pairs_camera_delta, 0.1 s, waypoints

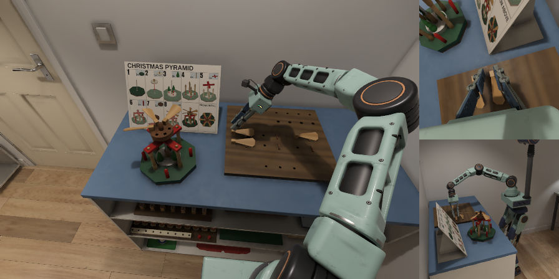R 113 -70 863, -52 56 65, 10 -71 70, 26. Base. Head 5 48. Camera 679, 0 -67 -74

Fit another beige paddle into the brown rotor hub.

position x=+1 y=+3 z=+4 rotation rx=+0.2 ry=-0.4 rz=-0.7 | base forward=+0 left=+0 turn_left=+0.0 | head pan=+0.0 tilt=-0.1
